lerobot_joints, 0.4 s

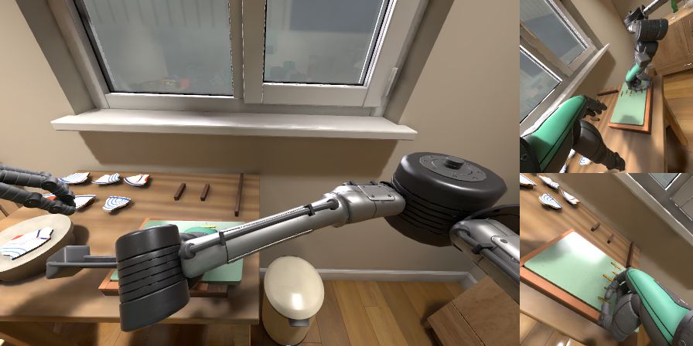R joints 107 12 -92 119 54 -100 111, 425 84 33, -1 5 -100, 99 -10 -1, 0, tips 17 35 106, 19 55 107, 7 45 63, -10 43 56, -22 42 51. L joints 14 63 36 120 110 -87 -31, 433 310 167, 13 -22 -97, -52 82 -26, 93, tips 15 8 124, 21 -101 126, 4 -101 126, -13 -102 122, -28 -102 104. Torso joints 121. Base. Camera 228 -9 389, 83 -9 -56, -9 -100 3
{"right_j1.pos": 107.0, "right_j2.pos": 11.8, "right_j3.pos": -92.1, "right_j4.pos": 118.6, "right_j5.pos": 53.9, "right_j6.pos": -99.7, "right_j7.pos": 111.0, "right_grip.pos": 0, "right_thumb_x.pos": 17.3, "right_thumb_y.pos": 35.1, "right_thumb_z.pos": 106.1, "right_index_x.pos": 19.1, "right_index_y.pos": 55.1, "right_index_z.pos": 107.0, "right_middle_x.pos": 6.6, "right_middle_y.pos": 45.4, "right_middle_z.pos": 62.8, "right_ring_x.pos": -10.0, "right_ring_y.pos": 42.7, "right_ring_z.pos": 56.0, "right_little_x.pos": -21.9, "right_little_y.pos": 42.0, "right_little_z.pos": 50.9, "left_j1.pos": 14.0, "left_j2.pos": 63.4, "left_j3.pos": 35.9, "left_j4.pos": 119.8, "left_j5.pos": 110.4, "left_j6.pos": -86.7, "left_j7.pos": -30.6, "left_grip.pos": 97, "left_thumb_x.pos": 15.0, "left_thumb_y.pos": 7.6, "left_thumb_z.pos": 124.2, "left_index_x.pos": 21.3, "left_index_y.pos": -101.2, "left_index_z.pos": 125.7, "left_middle_x.pos": 3.8, "left_middle_y.pos": -100.7, "left_middle_z.pos": 125.7, "left_ring_x.pos": -12.6, "left_ring_y.pos": -101.8, "left_ring_z.pos": 121.5, "left_little_x.pos": -28.1, "left_little_y.pos": -101.5, "left_little_z.pos": 103.8, "t1.pos": 120.8, "forward.pos": 0.0, "left.pos": 0.0, "turn_left.pos": 0.0}

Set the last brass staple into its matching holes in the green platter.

{"right_j1.pos": 106.9, "right_j2.pos": 11.8, "right_j3.pos": -92.1, "right_j4.pos": 118.4, "right_j5.pos": 53.8, "right_j6.pos": -99.6, "right_j7.pos": 110.9, "right_grip.pos": 9, "right_thumb_x.pos": 17.3, "right_thumb_y.pos": 31.1, "right_thumb_z.pos": 106.1, "right_index_x.pos": 17.4, "right_index_y.pos": 65.9, "right_index_z.pos": 107.7, "right_middle_x.pos": 6.6, "right_middle_y.pos": 44.7, "right_middle_z.pos": 70.2, "right_ring_x.pos": -9.9, "right_ring_y.pos": 40.3, "right_ring_z.pos": 61.8, "right_little_x.pos": -21.5, "right_little_y.pos": 39.6, "right_little_z.pos": 55.6, "left_j1.pos": 14.1, "left_j2.pos": 63.5, "left_j3.pos": 35.8, "left_j4.pos": 119.7, "left_j5.pos": 110.4, "left_j6.pos": -86.7, "left_j7.pos": -30.6, "left_grip.pos": 97, "left_thumb_x.pos": 15.0, "left_thumb_y.pos": 7.4, "left_thumb_z.pos": 124.3, "left_index_x.pos": 21.3, "left_index_y.pos": -101.2, "left_index_z.pos": 125.8, "left_middle_x.pos": 3.8, "left_middle_y.pos": -100.8, "left_middle_z.pos": 125.7, "left_ring_x.pos": -12.6, "left_ring_y.pos": -101.0, "left_ring_z.pos": 121.3, "left_little_x.pos": -28.2, "left_little_y.pos": -101.7, "left_little_z.pos": 104.3, "t1.pos": 120.7, "forward.pos": 0.0, "left.pos": 0.0, "turn_left.pos": 0.0}
